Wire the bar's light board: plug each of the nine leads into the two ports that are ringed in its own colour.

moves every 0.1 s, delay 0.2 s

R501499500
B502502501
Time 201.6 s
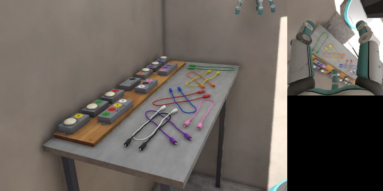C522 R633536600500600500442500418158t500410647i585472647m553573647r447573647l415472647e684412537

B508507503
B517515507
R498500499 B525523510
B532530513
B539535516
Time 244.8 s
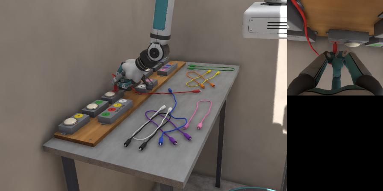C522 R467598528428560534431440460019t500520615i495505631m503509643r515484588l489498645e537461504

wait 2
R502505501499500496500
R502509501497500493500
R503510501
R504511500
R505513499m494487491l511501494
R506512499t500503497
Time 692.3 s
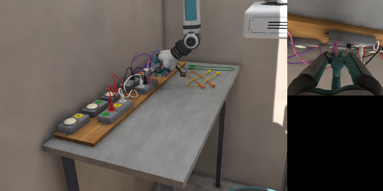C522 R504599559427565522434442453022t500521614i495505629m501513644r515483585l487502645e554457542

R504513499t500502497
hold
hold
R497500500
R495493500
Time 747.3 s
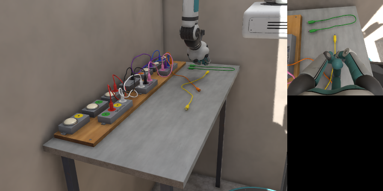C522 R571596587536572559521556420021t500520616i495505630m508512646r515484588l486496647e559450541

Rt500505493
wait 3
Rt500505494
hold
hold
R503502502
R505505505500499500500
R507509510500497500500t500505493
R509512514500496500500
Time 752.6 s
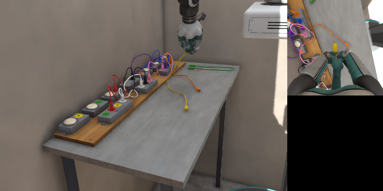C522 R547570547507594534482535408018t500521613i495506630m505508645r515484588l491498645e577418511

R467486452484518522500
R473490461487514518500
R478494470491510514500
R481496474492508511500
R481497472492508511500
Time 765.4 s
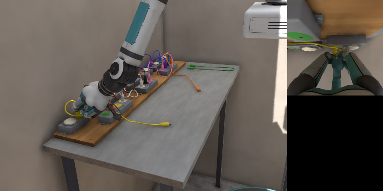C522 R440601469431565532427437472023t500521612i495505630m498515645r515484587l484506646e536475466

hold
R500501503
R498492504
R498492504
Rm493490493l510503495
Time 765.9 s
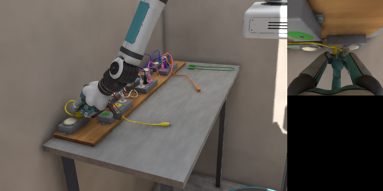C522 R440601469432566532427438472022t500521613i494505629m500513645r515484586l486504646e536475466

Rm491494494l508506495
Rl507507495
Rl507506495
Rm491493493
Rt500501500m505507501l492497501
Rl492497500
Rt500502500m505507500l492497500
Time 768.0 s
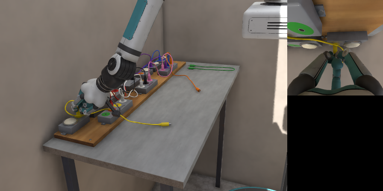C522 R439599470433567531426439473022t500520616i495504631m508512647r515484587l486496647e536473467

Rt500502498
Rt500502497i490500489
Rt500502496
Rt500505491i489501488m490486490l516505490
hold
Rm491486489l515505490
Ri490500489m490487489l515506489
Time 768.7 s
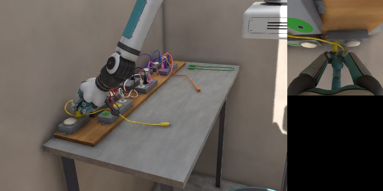C522 R439599470433567531426439473019t500521614i495505631m505507644r515484587l492497644e536472468

Ri490500488
Rt500505493m489488489
hold
R502500500t500504493i489500488
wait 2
R503504500
R503509500
R504512500t500505494
R504514500i490500488
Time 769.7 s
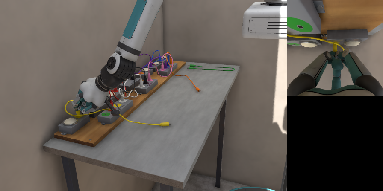C522 R439599470432566532426438473018t500521613i494505629m505506643r515484586l492497643e536472467

R504517500t500505494
R504520500
R502518502t500504494
R499514504t500504493i489500488
R496501503t500504494i489500488
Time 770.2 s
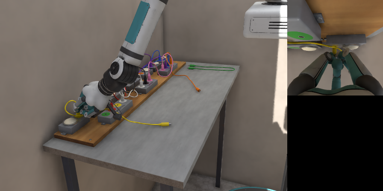C522 R441603469432566532427438472019t500521613i495505630m504508644r515484587l489498645e536475466

R497500503i489500488
Rt500505495
hold
Ri490500488
R501499501
Rt500504494
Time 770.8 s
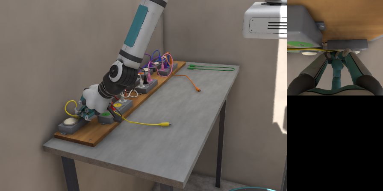C522 R440604469433567531426439472016t500522613i494505629m504503641r515484586l495496642e535477467

hold
hold
hold
R498496502t500504495
R496492503
R495487503500500501500
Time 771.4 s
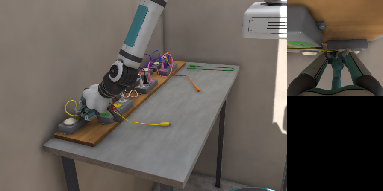C522 R440604469433567531426439472017t500521613i494506628m504503642r516484586l496497642e536477467

R496485502
R497488502t500504494
hold
hold
hold
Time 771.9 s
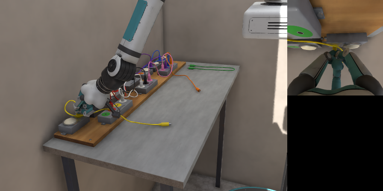C522 R439600469433567531426438472018t500521612i495505629m507502642r515484586l498495641e536474467

Rt500502501i492499494m501510505l488501506
Ri492499494
Rt500502501l486501507
Rl480505509
Rl479507509
Rt500502497l479507508
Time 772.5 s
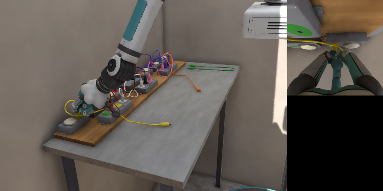C522 R439600469433567531426438472021t500521616i495505631m507510646r515484587l498494641e536473467

Rl479507508
Rl479507508
Rl479507508
Rl478507507
Rt500502498l498498501
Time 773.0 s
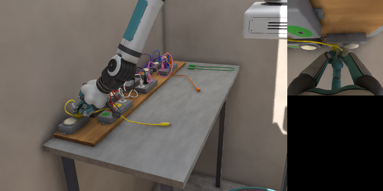C522 R439600469433567531426439472022t500521616i495505632m508511647r515484588l492495643e536473467

Rl508495498
R503497501t500502498l511495497
R511487501500500499500m499500499l509498498
R520476502499499498500l505499499
R533467507495499495500t500503497
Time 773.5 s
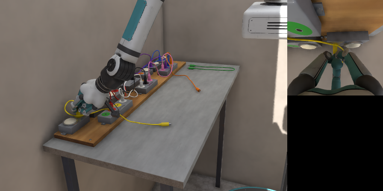C522 R439600470432567531426438472022t500520617i495504631m509512647r515483587l482496648e536473468

R543466515490500491500
R548468521485501489500t500503496
R549473525481502488500m501500501
R550477528478505486500
R548480528479506486500
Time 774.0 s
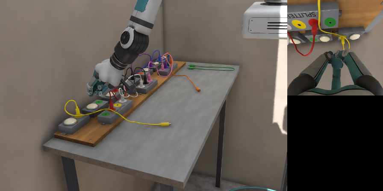C522 R456585475440577521420444480022t500521616i496504632m508511646r515484588l487496647e545449474

R535487520485505490500t500502497
R520495512491503494500t500502498
R511499506494502497500
R510498506496502497500t500503498
R511497507496502497500
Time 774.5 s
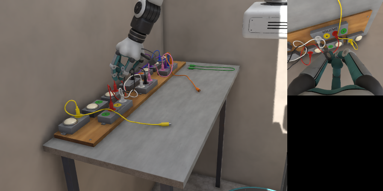C522 R476577485456590500410456501022t500520616i495504631m509512647r515483587l487495647e555433489

R511497507496502497500
R511497506497502497500t500502496
R511497506497502497500
R510497506496502496500
R510497506496502497500
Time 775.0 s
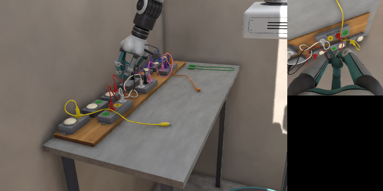C522 R480576488460592495408461508022t500521616i496504632m509512647r515484588l487495647e557430492

R510496506496501497500
R519494512492504494500t500503498
R535490523485508488500
R546488532480512484500t500503498
R550487535479513481500
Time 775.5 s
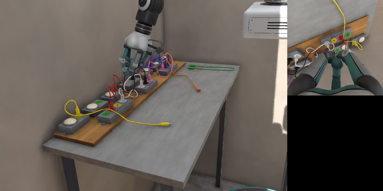C522 R486574491467594488406469515022t500520616i495504631m509512647r515483587l487495647e560428496

R550488534479514479500
R550489534480514478500t500502496
R550490534480514478500
R549491535480514477500
R547492534482513479500
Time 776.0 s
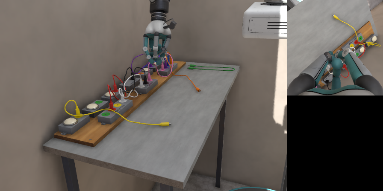C522 R512568507492590458410511542022t500521616i496504632m509512647r515484588l487495647e568425513

R543493531485512482500
R536494524489510486500t500503498
R527496518493508491500
R517498512497506496500t500503498
R509499505
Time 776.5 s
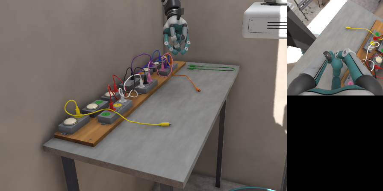C522 R535563523507574433432552551022t500520616i495504631m509512647r515483587l487495647e572430531

hold
Rt500502496
hold
hold
hold
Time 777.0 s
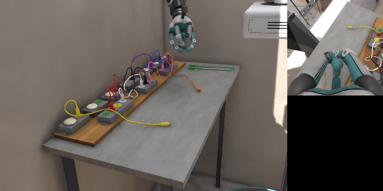C522 R540563526506572431436556553022t500521616i496504632m509512647r515484588l487495647e574430534

R501500500
Rt500503498
hold
Rt500503498
hold
hold
Rt500502496
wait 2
R505506509
R509513519500501499500
R513520530499500499500t500503498
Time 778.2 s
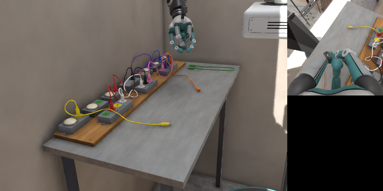C522 R539563526506572431436556553022t500520616i495504632m509512647r515484588l487495647e574430534

R516525537500498500500
R518529540500496501500t500503498
R518530539501496500500
R517531538501496500500
R515531536502496501500t500502496
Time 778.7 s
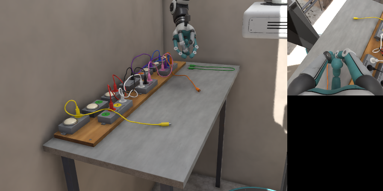C522 R546574541508571430435557551022t500520617i495504632m509512647r515483587l487495647e573441547

R514530531
R512528524501498500500
R508525516500500500500
R504520509
R502510503t500503498
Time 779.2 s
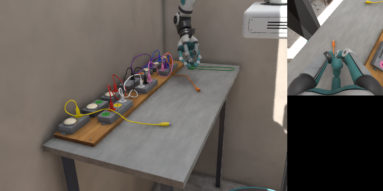C522 R554591559511572431432556548022t500520616i495504632m509512647r515483588l487495647e574457560

R501502500
Rt500503498
hold
hold
Rt500502496
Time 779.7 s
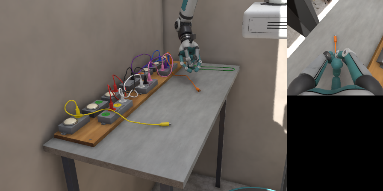C522 R555596562510572431432556548022t500521617i495504632m509512647r515483588l487495647e575462563

R500499499
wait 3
Rt500503498
hold
Rt500503498
hold
hold
Rt500502496
R501500498
R501503495
R501506491501500500500
R502512486502499501500
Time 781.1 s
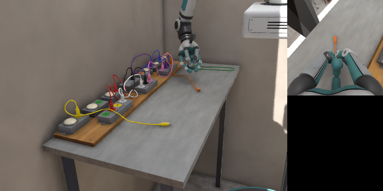C522 R555597561510572431432556548022t500520616i495504632m509512647r515483588l487495647e574462563

R502516481503498502500t500503498
R503519478502497501500
R503520479500497500500t500503498
R502522481498497499500
R502521484498497498500
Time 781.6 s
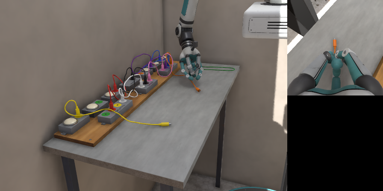C522 R555605553512574434430554548022t500520617i495504631m509512647r515483587l487495647e571464562

R501517491t500502496
R501512497
R501507499
R501505500m499501500
R501504499m497503500l497503500
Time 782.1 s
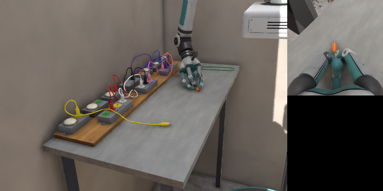C522 R556614548515572433430556544022t500520616i495504632m510510646r515483588l488494646e567472562

Rt500503498m495507501l494506501
R501502498500500500500m493511502l491509502
Rt500503498m493513503l489511503
Rm493514504l489511504
hold
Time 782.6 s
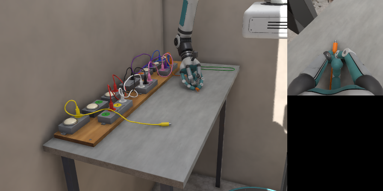C522 R556614548515572432430556544021t500520617i495504631m509509645r515483587l488494645e567473562

Rt500505490i493500494m494494498l508504498
Rt500506488i490501488m489487489l516507489
Rt500506488i490501489m489488490l514507490
Ri490501489m492494494l508507493
Ri490501489m492496495l507508495
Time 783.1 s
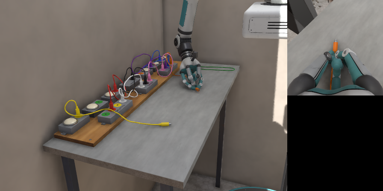C522 R556615548515572432430556544018t500521614i495504631m507505644r515484587l493494644e567474562

hold
Ri490500489m493496496l507507495
hold
hold
hold
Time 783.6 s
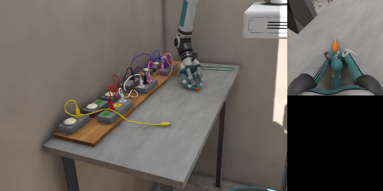C522 R556615548515572432430556544018t500521612i494505630m507504644r515484586l493494644e567474562

R501497499
R501493499
R497482502503498502500m492494495l508506494
R491471505507496504500m492491493l511505493
R482466509515490506500i491500489m491490491l512505492
R476467512521485509500l513506491
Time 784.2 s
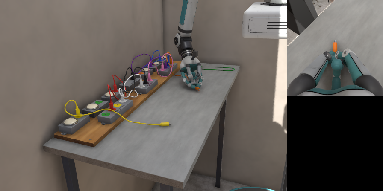C522 R555612548515573434429555544019t500521613i494505629m506506644r515483585l493496644e567470561

R473471514524483511500t500506491m490490490
R473475514524483512500m489490490l513507490
R473479515524483514500
R472481516524483515500
R471482517523484516500
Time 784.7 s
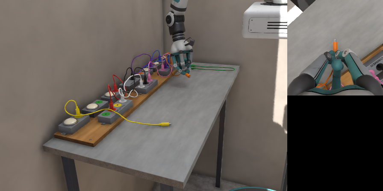C522 R543597556514594468411526539019t500522612i494505630m507504644r515484586l494495644e566446545

R470484517522485517500
R470486518520486518500
R471488518519487518500
R470490520518487519500
R465492522518487521500
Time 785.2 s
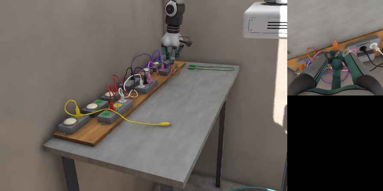C522 R526588566488599509402486514019t500522612i495506629m507504644r515484586l494494643e568434533

R460495525517487524500
R458499528516487526500
R460505527513489523500
R465513524509492518500
R475519518506495512500
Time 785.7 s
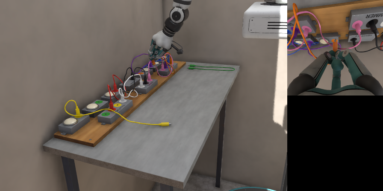C522 R505584579447579531415450481019t500522613i494506629m507504644r515484585l494494643e565439537

R486522510
R494517505
R499508502500500500500
hold
hold
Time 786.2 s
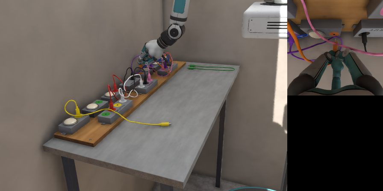C522 R492592587431565532428438469019t500522612i494506629m507504644r515484586l494494643e559455545

hold
hold
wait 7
R501500500501500501500
R502501500501500502500
R503502500502499504500
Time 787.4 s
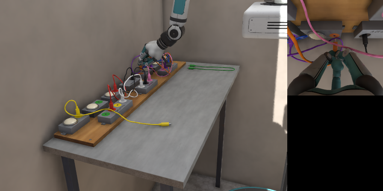C522 R492593587431565532427438469019t500522612i495505629m507504644r515484586l494494643e559455546

R503502500503499505500
R503504500504499506500
R502504500504499506500
R503503500504499505500
R503502500503500504500
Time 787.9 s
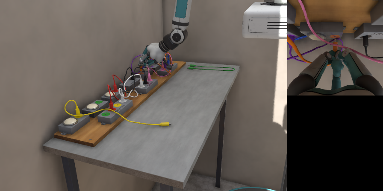C522 R493594587427559534432435465019t500522612i494506629m507504644r515483585l494494643e558459548

hold
R501502499
R501503499
R501504499
R502504500
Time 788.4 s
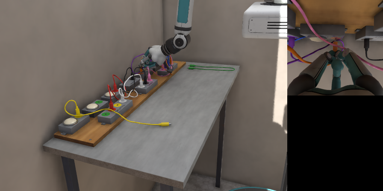C522 R493596587423553536436433463019t500522612i494506629m507504644r515484585l494494643e558463549

hold
R502503499500500500500
Rt500505491
Rt500505492
hold
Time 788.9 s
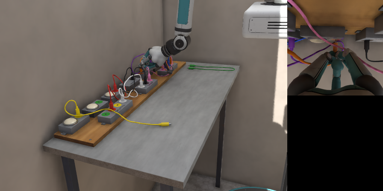C522 R493597587423552536436433462019t500522612i495505629m506506644r515484585l493496644e557464550

hold
Ri490500488
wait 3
R501501499
R501499499
R501498499
R501497499
R501495499
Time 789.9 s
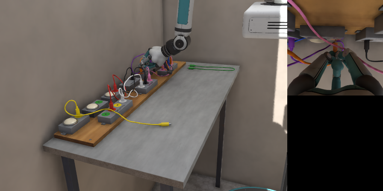C522 R493596587423552536436433462019t500522612i494505629m506505644r515484585l493496644e557464550

R501495500
R502496499
R503499499
R503500499
R502501500
